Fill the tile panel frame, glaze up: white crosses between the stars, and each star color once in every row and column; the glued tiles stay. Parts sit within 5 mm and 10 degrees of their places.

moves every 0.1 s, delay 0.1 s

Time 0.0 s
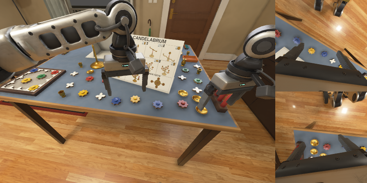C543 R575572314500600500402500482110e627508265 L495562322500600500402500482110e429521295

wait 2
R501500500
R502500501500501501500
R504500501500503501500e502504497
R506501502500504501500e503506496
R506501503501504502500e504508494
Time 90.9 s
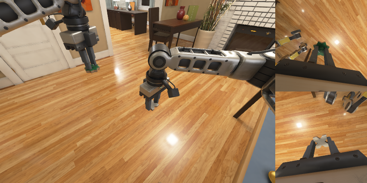C543 R520586325500600500427500432040e591533311 L459550346500600500532500595020e418513289

hold
hold
hold
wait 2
B503500498
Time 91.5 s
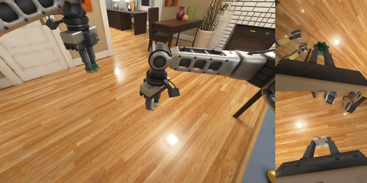C543 R520586326500600500427500432040e591533311 L459550346500600500532500595020e418513289

B506500495
B510500492
B514500490
B518500487
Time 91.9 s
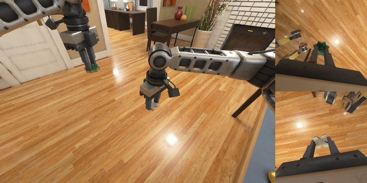C543 R520586326500600500427500432040e591533311 L459550346500600500532500595020e417513288

B521500484
B524499482
B527499480
B530499477
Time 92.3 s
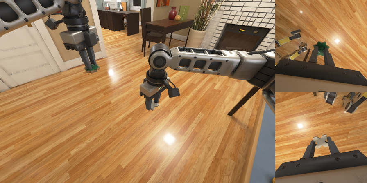C543 R520586326500600500427500432040e590533310 L459550346500600500532500595020e417513287

B533500474
L501500500 B537499472
R501500500 B540499470
L501500501 B543499468
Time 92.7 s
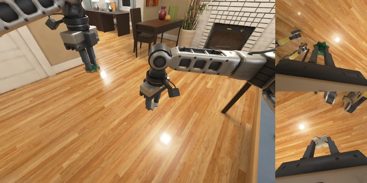C543 R520586326500600500427500432040e590533310 L459550346500600500532500595020e417513286

B546499466
B548498463
B551498461
B554498460
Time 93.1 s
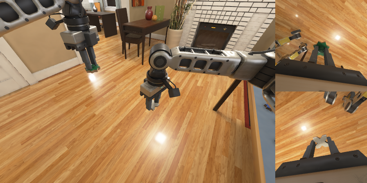C543 R520586325500600500427500432040e590533309 L459550346500600500532500595020e417513285

B556498458
B558497456
B560497454
B563497452
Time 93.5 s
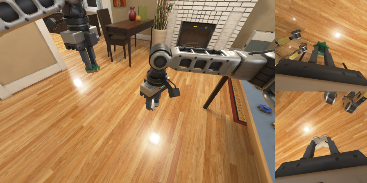C543 R520586326500600500427500432040e590533309 L459550346500600500532500595020e417513284

B565497451
B566497450
B567497449
B569497448
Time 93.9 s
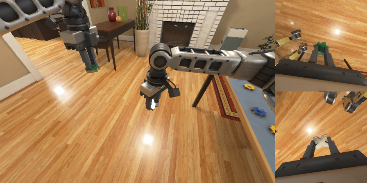C543 R520586325500600500427500432040e590533309 L459550346500600500532500595020e417513284

B571497447
B572497446
B573496445
L501500500 B573496444
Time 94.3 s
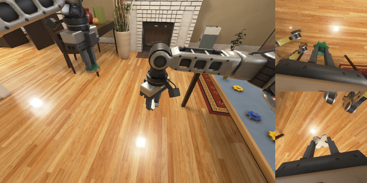C543 R520586325500600500427500432040e591533311 L459550346500600500532500595020e418513289

B574496444
B575496444
B575496443
B575496443
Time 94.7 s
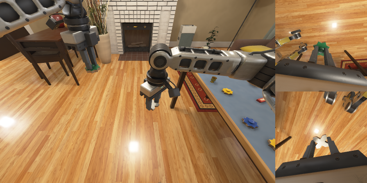C543 R520586325500600500427500432040e590533308 L459550346500600500532500595020e417513283

B575496443
B575496443
B574496444
B574496444
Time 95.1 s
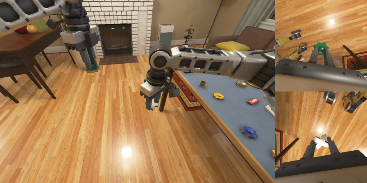C543 R520586325500600500427500432040e590533308 L459550346500600500532500595020e417513283

B573497444
B572497445
B572496446
B571496447
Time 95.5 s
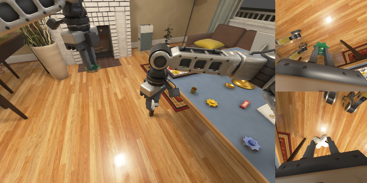C543 R520586326500600500427500432040e590533309 L459550346500600500532500595020e418513284

B569497448
B567497449
B566497450
B564497451
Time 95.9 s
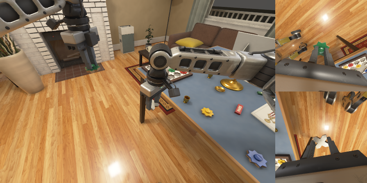C543 R520586326500600500427500432040e590533309 L459550346500600500532500595020e418513284

B562498453
B560498455
B558498456
B556497458
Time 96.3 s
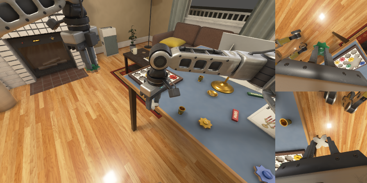C543 R520586325500600500427500432040e590533309 L459550346500600500532500595020e418513285

B554498460
B551498462
B548499463
B545499465
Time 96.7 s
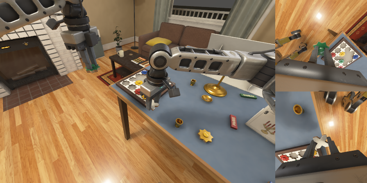C543 R520586325500600500427500432040e590533309 L459550346500600500532500595020e418513285

B542499468
B539499471
B536499473
L499499499 B533499475
